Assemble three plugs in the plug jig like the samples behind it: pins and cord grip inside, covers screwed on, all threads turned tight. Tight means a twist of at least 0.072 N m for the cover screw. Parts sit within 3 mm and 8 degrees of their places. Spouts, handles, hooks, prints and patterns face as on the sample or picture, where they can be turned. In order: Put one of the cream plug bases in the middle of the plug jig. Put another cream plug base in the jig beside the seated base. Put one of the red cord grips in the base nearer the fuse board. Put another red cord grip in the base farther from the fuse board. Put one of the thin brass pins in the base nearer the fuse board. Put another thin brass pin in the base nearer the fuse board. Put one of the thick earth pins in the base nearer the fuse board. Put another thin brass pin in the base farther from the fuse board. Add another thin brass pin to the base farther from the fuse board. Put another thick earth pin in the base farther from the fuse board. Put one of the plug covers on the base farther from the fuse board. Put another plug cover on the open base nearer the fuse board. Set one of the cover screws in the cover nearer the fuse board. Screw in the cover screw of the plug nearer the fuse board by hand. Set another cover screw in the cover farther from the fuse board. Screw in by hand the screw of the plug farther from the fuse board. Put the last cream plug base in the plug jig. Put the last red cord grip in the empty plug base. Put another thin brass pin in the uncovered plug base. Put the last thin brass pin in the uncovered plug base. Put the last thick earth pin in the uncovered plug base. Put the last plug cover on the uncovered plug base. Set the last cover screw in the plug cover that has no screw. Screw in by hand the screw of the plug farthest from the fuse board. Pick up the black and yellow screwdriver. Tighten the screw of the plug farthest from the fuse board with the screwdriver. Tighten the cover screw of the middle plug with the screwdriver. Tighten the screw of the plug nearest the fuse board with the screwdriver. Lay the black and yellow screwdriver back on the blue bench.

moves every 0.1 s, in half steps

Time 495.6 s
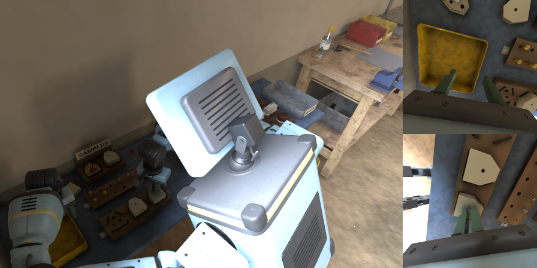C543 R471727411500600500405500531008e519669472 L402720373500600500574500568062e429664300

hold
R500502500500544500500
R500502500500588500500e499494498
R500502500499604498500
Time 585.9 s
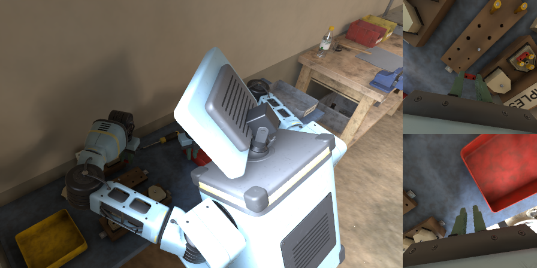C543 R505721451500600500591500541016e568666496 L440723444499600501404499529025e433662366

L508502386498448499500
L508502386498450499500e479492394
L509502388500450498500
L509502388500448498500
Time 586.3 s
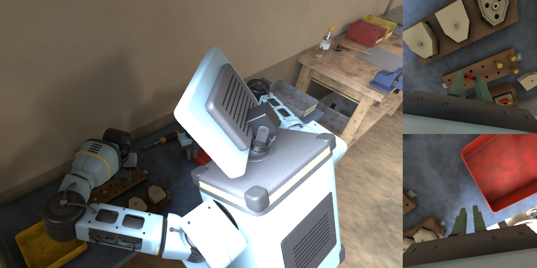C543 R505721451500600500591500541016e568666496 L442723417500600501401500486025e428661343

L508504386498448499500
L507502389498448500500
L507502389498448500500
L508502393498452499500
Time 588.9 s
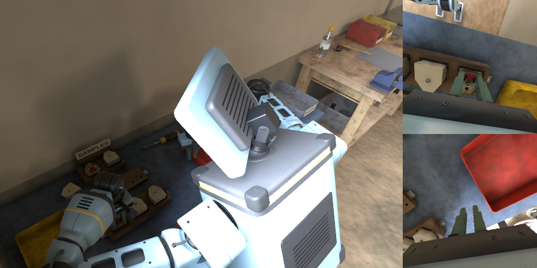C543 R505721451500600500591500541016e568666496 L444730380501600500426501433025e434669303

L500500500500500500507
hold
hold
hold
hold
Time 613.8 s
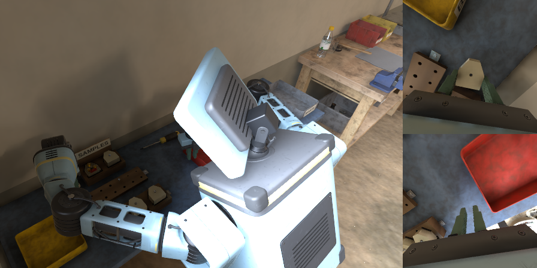C543 R505721451500600500591500541016e568666496 L390733418500600500413500549053e428667350

L553444464500558500500
L563464457500570498500
L569484454500572498500
L570496451500572498500
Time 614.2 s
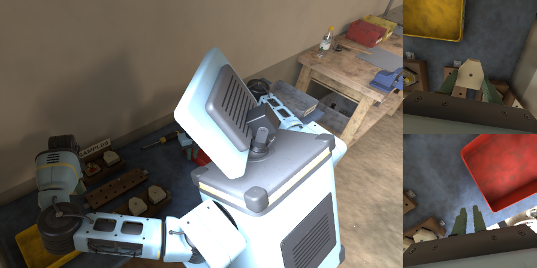C543 R505721451500600500591500541016e568666496 L403723409499600500447499585053e427664335

L572500451500574498500
L572500451500574498500e507496438
L572500451500574498500
L572500451500574498500
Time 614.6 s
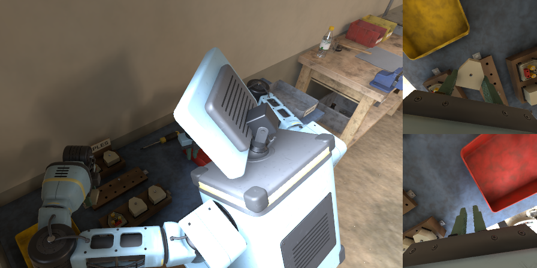C543 R505721451500600500591500541016e568666496 L418722398499600500500500600053e429664320

L572500451500574498500
L573500453500574498500
L571500453500572498500
L563502457500564498500
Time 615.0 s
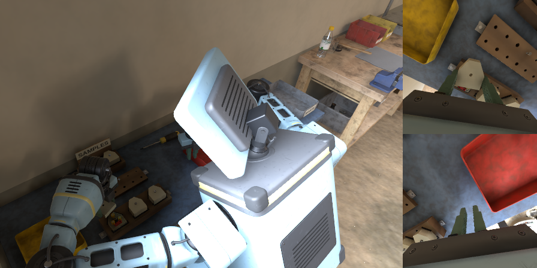C543 R505721451500600500591500541016e568666496 L432722389500600500547500588053e432666309

L555504463500554500500
L535510477500536500500
L516516490498518499500
L505512497
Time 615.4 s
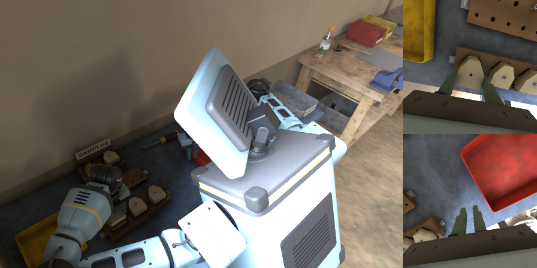C543 R505721451500600500591500541016e568666496 L442724382500600500575500567053e434668304

L500504500500500500500
L500500500
hold
hold
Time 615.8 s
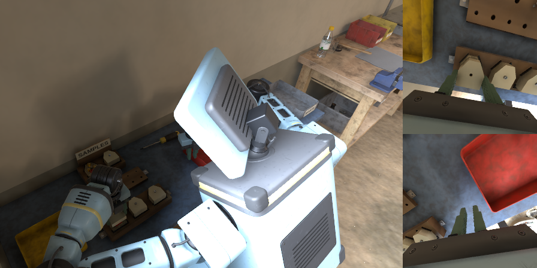C543 R505721451500600500591500541016e568666496 L442725382500600500575500567053e434668304

hold
L498506500
L498514500
L500520500500498500500
L500522500
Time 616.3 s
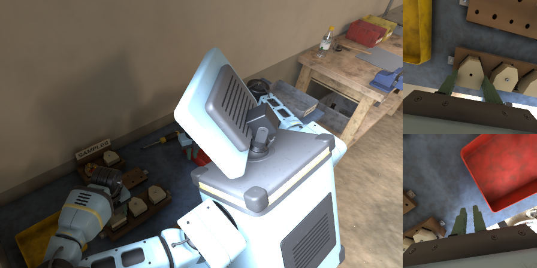C543 R505721451500600500591500541016e568666496 L442728382500600500574500567053e434669304

L500518500e500500498
L500514500e500496498
hold
hold
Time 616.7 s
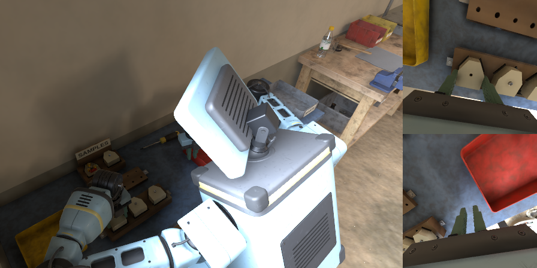C543 R505721451500600500591500541016e568666496 L442730382500600500574500567053e434669304

L500502500
hold
L500502500500500500510
L500502500500500500509
hold
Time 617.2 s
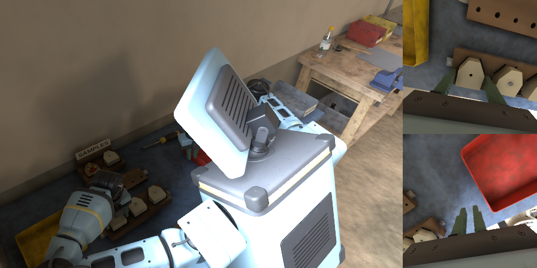C543 R505721451500600500591500541016e568666496 L442731382499600500574500567063e434669304

hold
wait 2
L500486500
L499474502500496500500
L496470517500474500500
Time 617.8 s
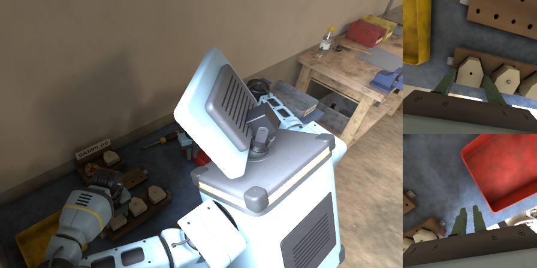C543 R505721451500600500591500541016e568666496 L442729382500600500574500568062e434668304

L494472533500448500500
L491484546500432500500
L491494552500424500460e483486554
L491500554500420500460e483482556
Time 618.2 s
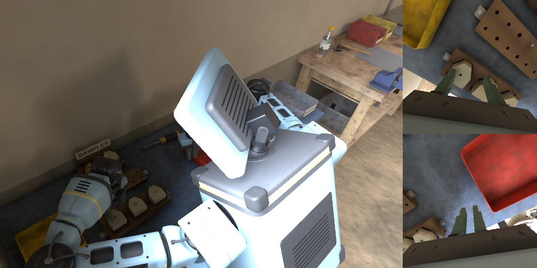C543 R505721451500600500591500541016e568666496 L440724391500600500534500594056e431666313

L491500554500420500461
L491500552500420500500
L489500552500420500500
L489500554500420502500
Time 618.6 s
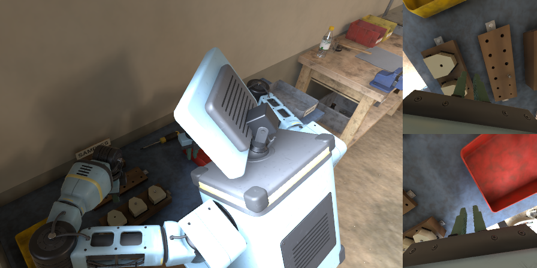C543 R505721451500600500591500541016e568666496 L438724402500600500475500597017e428664325

L491500554500420502500
L491500554500420502500e497490554
L489500552500420500500e499490554
L489500552500420500500e501494551
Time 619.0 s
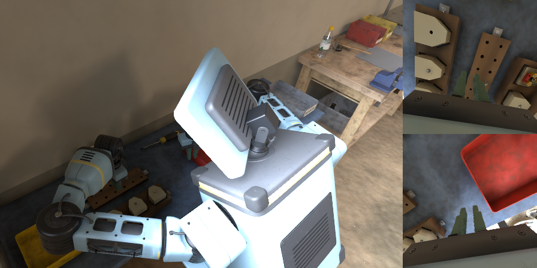C543 R505721451500600500591500541016e568666496 L436724413500600499430500571017e427662337

L491502552500420502500e503496551
L491504552500420502500e504494548
L492508551502420501500
L491518548500424502500
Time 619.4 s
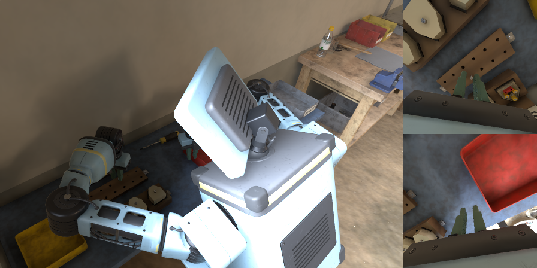C543 R505721451500600500591500541016e568666496 L434725425500600500401500511017e428661348

L491526544500434500500
L494532526500460500500
L498530509
L500518500
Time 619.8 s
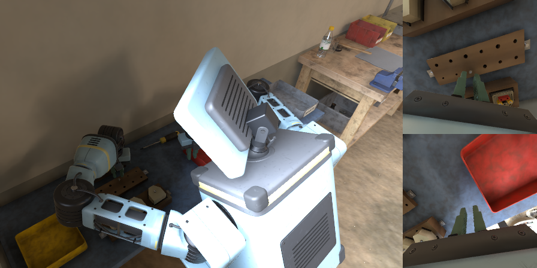C543 R505721451500600500591500541016e568666496 L433731432500600500402500480017e429664355

L500506498500500500500
hold
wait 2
L500508500
L500516500
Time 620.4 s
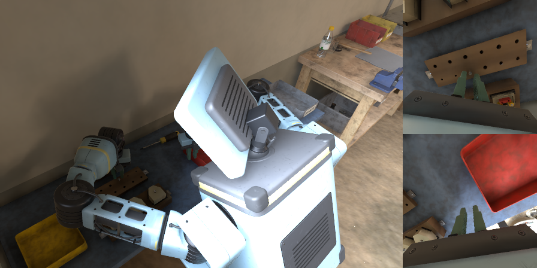C543 R505721451500600500591500541016e568666496 L433732431500600500402500479017e429665355

L498520500
L498518500
L500512500
hold
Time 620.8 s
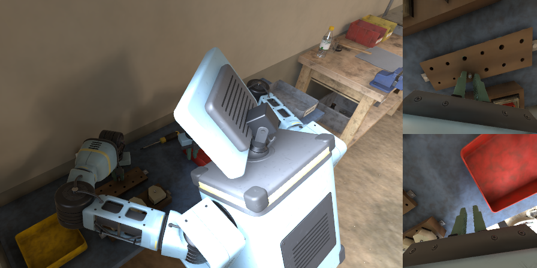C543 R505721451500600500591500541016e568666496 L433736431500600500402500480017e429667355

hold
L500500500500500500483
hold
hold
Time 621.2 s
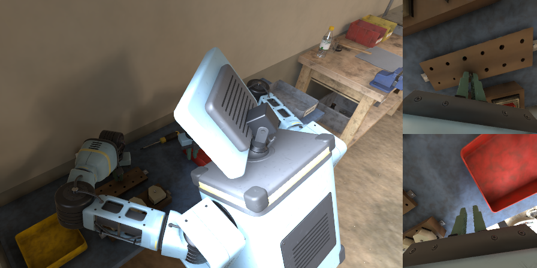C543 R505721451500600500591500541016e568666496 L433736432500600500402500480008e429667355

hold
hold
hold
L500486500
